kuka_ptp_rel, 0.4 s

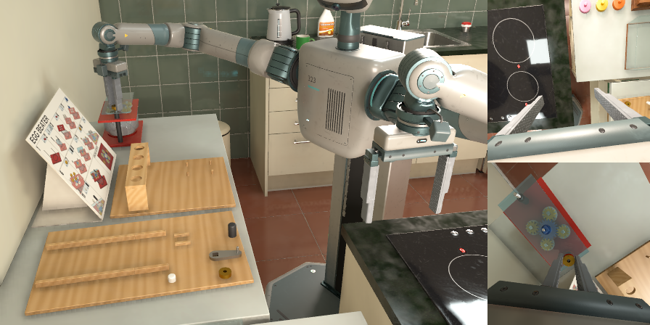R joints 117 81 -108 83 -87 99 166, 497 -681 158, 0 0 -100, -27 96 0, 29. L joints 130 80 -101 118 110 -111 106, 413 473 264, 0 0 -100, 91 -42 0, 128. Torso joints 662. Base. Camera 1085 889 743, -53 -72 -46, -80 60 -1

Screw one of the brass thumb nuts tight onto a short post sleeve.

R: PTP_REL {A1 0.07, A2 0.29, A3 0.10, A4 0.45, A5 -0.18, A6 -0.27, A7 0.51}
R: GRIP(43.8)
